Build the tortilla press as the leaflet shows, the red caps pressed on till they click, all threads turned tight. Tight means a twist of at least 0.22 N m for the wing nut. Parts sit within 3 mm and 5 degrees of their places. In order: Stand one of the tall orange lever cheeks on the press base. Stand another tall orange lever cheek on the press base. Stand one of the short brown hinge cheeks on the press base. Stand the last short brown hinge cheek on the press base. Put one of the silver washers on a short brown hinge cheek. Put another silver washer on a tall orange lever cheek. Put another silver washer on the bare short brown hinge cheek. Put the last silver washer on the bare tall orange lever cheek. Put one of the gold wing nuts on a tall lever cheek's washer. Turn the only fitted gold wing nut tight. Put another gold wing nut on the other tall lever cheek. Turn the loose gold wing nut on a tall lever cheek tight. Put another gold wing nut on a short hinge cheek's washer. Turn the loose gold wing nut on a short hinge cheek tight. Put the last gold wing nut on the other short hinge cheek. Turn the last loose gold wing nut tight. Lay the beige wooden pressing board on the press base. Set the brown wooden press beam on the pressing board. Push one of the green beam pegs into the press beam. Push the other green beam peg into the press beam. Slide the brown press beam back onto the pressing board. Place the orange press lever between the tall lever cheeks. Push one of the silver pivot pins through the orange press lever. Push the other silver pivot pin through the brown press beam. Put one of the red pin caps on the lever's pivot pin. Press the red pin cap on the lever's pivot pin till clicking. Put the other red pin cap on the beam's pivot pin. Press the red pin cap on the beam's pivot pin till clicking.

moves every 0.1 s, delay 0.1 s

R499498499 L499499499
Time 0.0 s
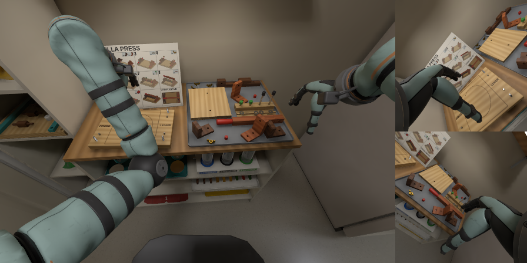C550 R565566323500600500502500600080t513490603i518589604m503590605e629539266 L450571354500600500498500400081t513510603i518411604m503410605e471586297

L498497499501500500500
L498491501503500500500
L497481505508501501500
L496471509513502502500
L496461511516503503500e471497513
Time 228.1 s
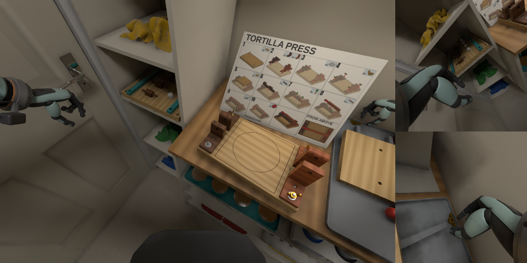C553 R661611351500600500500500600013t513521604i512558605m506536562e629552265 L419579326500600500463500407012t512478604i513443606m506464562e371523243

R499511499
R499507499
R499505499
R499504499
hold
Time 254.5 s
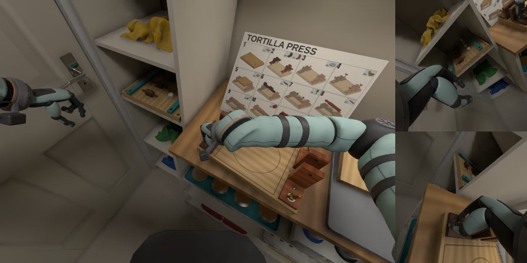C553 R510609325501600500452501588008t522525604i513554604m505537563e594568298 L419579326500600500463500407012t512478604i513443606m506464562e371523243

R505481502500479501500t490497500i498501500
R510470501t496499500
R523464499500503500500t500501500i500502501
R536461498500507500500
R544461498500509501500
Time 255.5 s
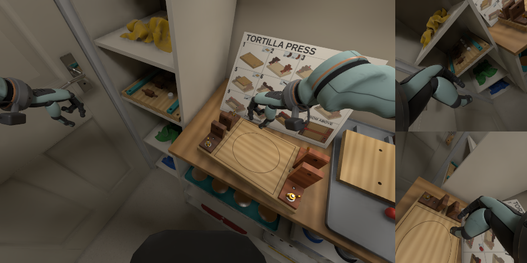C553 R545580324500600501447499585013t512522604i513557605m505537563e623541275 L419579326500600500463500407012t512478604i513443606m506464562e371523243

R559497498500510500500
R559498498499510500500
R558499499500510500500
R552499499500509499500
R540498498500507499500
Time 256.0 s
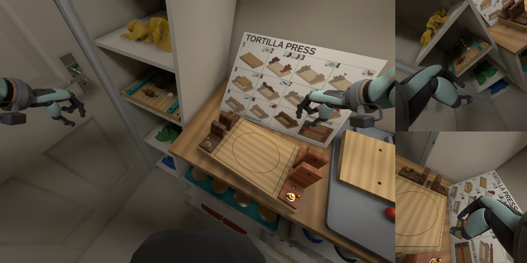C553 R577579324499600501463499593013t512522604i513557605m505537563e632529247 L419579326500600500463500407012t512478604i513443606m506464562e371523243

R526499498500504499500
R512499499
hold
hold
hold
hold
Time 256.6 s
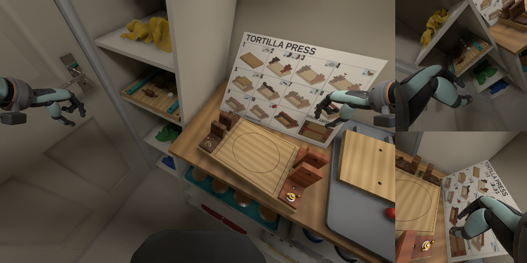C553 R587579324500600500468500595013t512522604i513557605m505537563e632523239 L419579326500600500463500407012t512478604i513443606m506464562e371523243

hold
R499499498
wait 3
R500498499 L500498499
Re500502500 Le500503500
R500498499e499504499 L500498499e500505499
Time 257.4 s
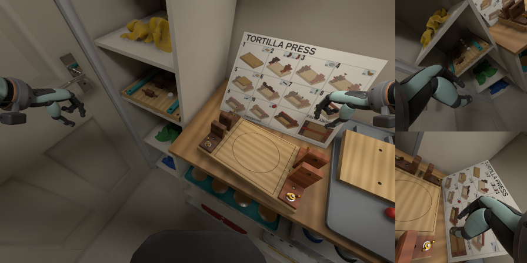C553 R586579323500600500468500595013t512522604i513557605m505537563e632523239 L419579326500600500463500407012t512478604i513443606m506464562e371523243

R500498499e499506499 L500498499e501508499
Re498507498 L500497499e501509498
R500497499e498508498 Le501512498
Re497509497 Le501514498
Re497511497 Le502515498
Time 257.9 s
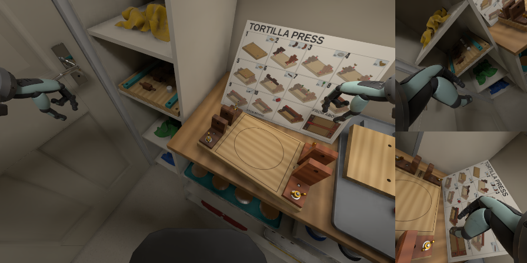C554 R586572320500600500468500595013t512522604i513557605m505537563e631520234 L419572323500600500463500407012t512478604i513443606m506464562e371521239

Re496513497 Le502517499
Re496514497 L500497499e502519499
Re496516498 Le501521500
Re496517498 Le501521501
Re496517499 Le502521502
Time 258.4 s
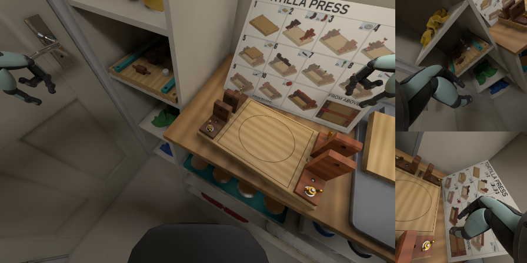C558 R586559312501600500468500595013t512522604i513557605m505537563e628513225 L419558315500600500463500407012t512478604i513443606m506464562e372517230

Re496518499 L500498498e502522503
Re496519500 Le502523504
Re496519501 L500499499e501522505
Re497518502 Le501521506
R500499499e497516503 Le501518506
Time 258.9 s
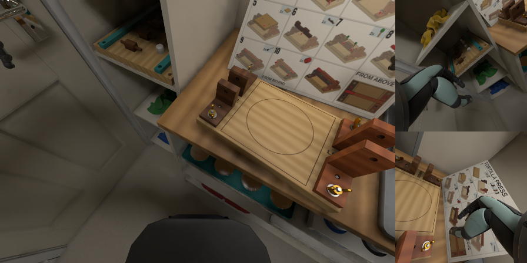C562 R586543303500600500468500595013t512522604i513557605m505537563e625507215 L419543306500600500462500407012t512478604i513443606m506464562e373513223

Re498514503 L500499499e501516507
Re499512503 Le500513507
R500500499e499509504 Le500510506
Re500507504 L500500499
hold
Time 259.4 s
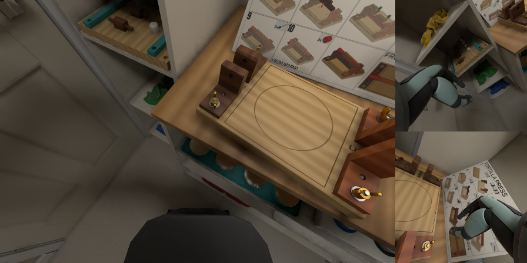C565 R586533298501600501468500595013t512522604i513557605m505537563e623504210 L419532301500600500462500407012t512478604i513443606m506464562e373511219

hold
hold
hold
hold
hold
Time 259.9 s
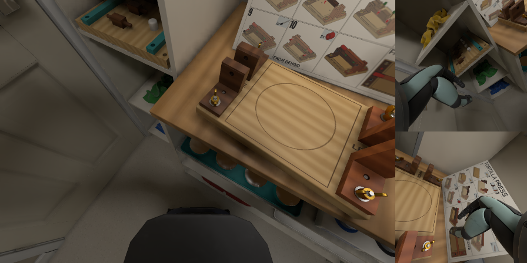C565 R586532297500600500468500595013t512522604i513557605m505537563e623504209 L419532300500600500462500407012t512478604i513443606m506464562e374511219

Lt500503501i500495501m499500504
Lt500513502i501485502m499497518
Lt500524500i504476500m498480535
Lt500527498i507474497m500453537
Lt500521497i505482497m501457525
Li504490498m502468507
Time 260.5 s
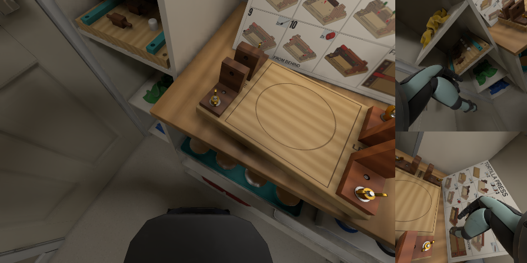C565 R586532297500600500468500595013t512522604i513557605m505537563e623504209 L419532300500600500462500407053t512499606i516420606m503446598e374511219

Lm501484500
hold
hold
Rt500498501i500504501m500500502 Lm500498500
Rt500489502i501513502m499501514
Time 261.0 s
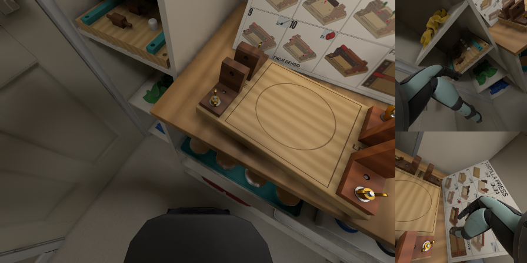C565 R586532297500600500468500595013t512522604i513557605m505537563e623504209 L419532300500600500462500407081t512511603i520412605m505411605e374511219

Rt500478501i504523501m498517533
Rt500473498i507526498m498542538
Rt501478497i505520497m501550527
Ri504511497m502534509
Ri502504499m502518501
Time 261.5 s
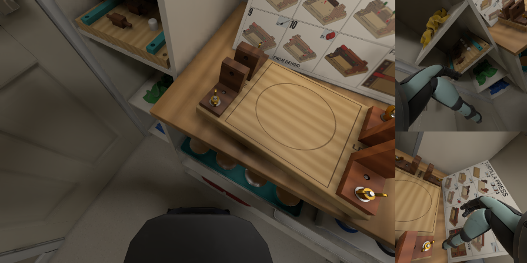C565 R586532297500600500468500595077t513493604i519587605m504579606e623504209 L419532300500600500462500407081t512511603i520412605m505410605e374511219

hold
Rm500504500
hold
Re508512508
Re514521514
R501499499e513521515
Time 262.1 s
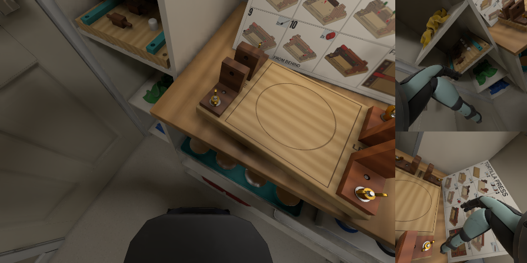C565 R586532297500600500468500595080t513490603i520589604m505590605e625506210 L419532300500600500462500407081t512511603i520412605m505410605e374511219

Re511517514
Re509515513
Re507513512
R499499499e505511511
Re504510510
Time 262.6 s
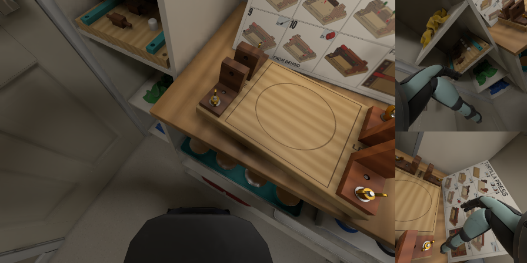C565 R586532297500600501469499595080t513490603i520589604m505590605e630515217 L419532300500600500462500407081t512511603i520412605m505410605e374511219

Re504509510
Re503508509
Re502507508
Re502507508
Re502507508
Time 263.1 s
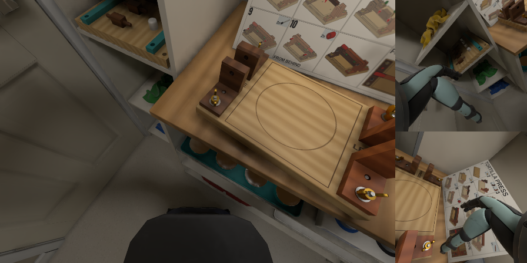C565 R586532297500600500469500595080t513490603i520589604m505590605e632520221 L419531300500600500462500407081t512511603i520412605m505410605e373511219

hold
hold
hold
L510496496
L522494493
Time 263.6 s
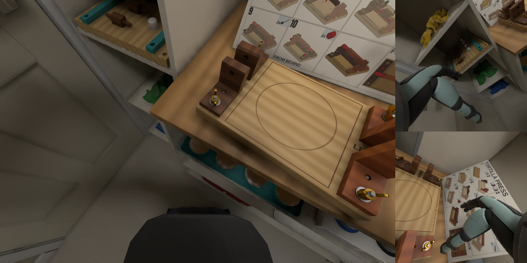C565 R586532297500600500469500595080t513490603i520589604m505590605e632522222 L419531300500600500462500407081t512511603i520412605m505410605e374511219

L534492491
L542491489
L545490488
L543490488e502515565
L533492491e509509556
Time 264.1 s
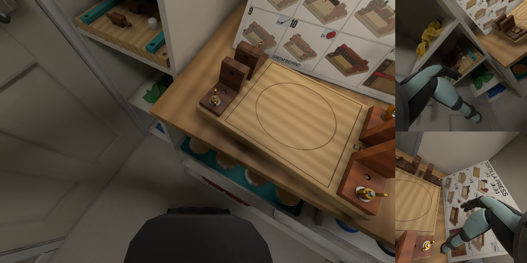C565 R586532297500600500469500595080t513490603i520589604m505590605e632522222 L438528295499600500462500407081t512511603i520412605m505410605e372514236

L524494493e510502538
L513496495
hold
hold
hold
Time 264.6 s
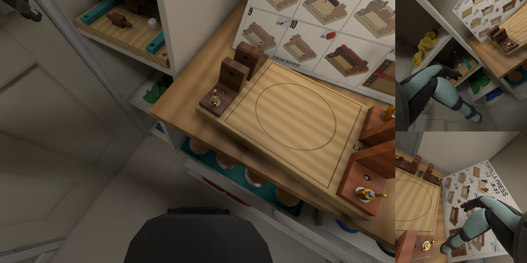C565 R586532297500600500469500595080t513490603i520589604m505590605e632522222 L449526292499600500462500407081t512511603i520412605m505410605e376516253

hold
hold
B500499495
B499495481
B499491464
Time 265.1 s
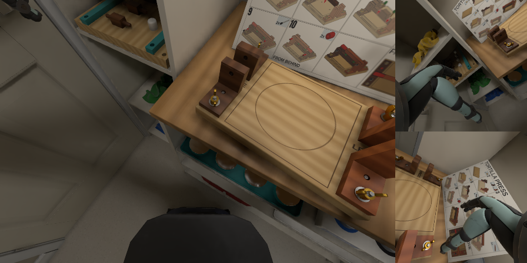C565 R586532297500600500469500595080t513490603i520589604m505590605e633522222 L449526292500600500462500407081t512511603i520412605m505410605e376516253

B498487451
B497485444
B498486445
B499488454
B499492469
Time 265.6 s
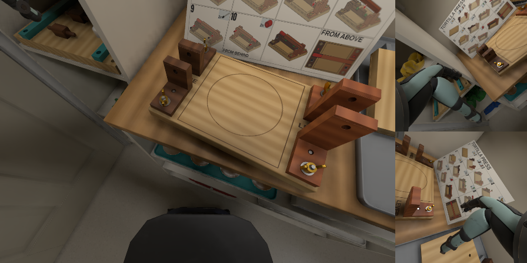C565 R586532297500600500469500595080t513490603i520589604m505590605e632522222 L449526292500600500462500407081t512511603i520412605m505410605e375516253

B499497486
B502497487
B506492472
B508487455
B510484446
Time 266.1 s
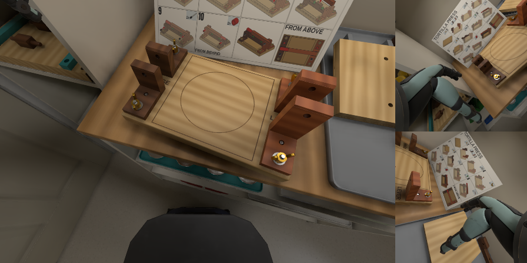C565 R586531297501600501469500595080t513490603i520589604m505590605e634522223 L449526292500600500462501407081t512511603i520412605m505410605e378516254

B510483444
B509485449
B507489461
B504494479
hold
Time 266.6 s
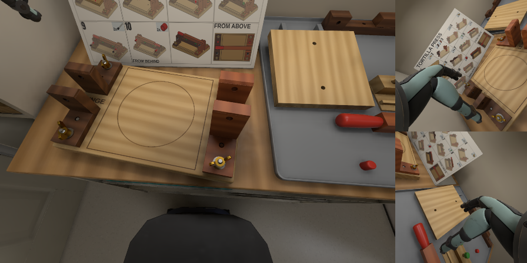C565 R586532297500600500469500595080t513490603i520589604m505590605e631522222 L449525292499600500462500407081t512511603i520412605m505410605e375516252

hold
hold
hold
hold
hold
